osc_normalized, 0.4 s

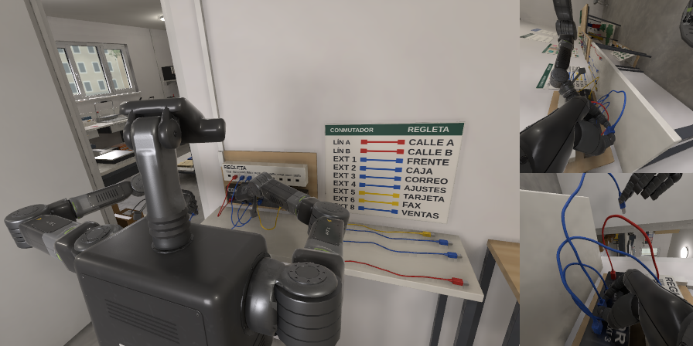R 635 177 937, 70 7 -71, -6 100 4, 1, tips 16 36 124, 16 58 126, 7 45 63, -11 43 56, -22 41 51. L 459 344 965, 64 0 -76, 0 100 0, 2, tips 15 -36 124, 15 -61 126, 7 -44 66, -10 -42 59, -21 -41 53. Base. Camera -256 -303 1456, 84 40 -36, 39 -92 -10

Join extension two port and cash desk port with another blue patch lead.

[0.027, -0.005, 0.000, 0.004, -0.066, 0.001, 1.00, 0.000, 0.000, 0.000, 0.000, 0.000, 0.000, 0.000, 0.000, 0.000, 0.000, 0.000, 0.000, 0.000, 0.000, 0.000, 0.000, 0.000, 0.000, 0.000, 0.000, 0.000, 1.00, 0.000, 0.000, 0.000, 0.000, 0.000, 0.000, 0.000, 0.000, 0.000, 0.000, 0.000, 0.000, 0.000, 0.000, 0.000, 0.000, 0.000, 0.000]
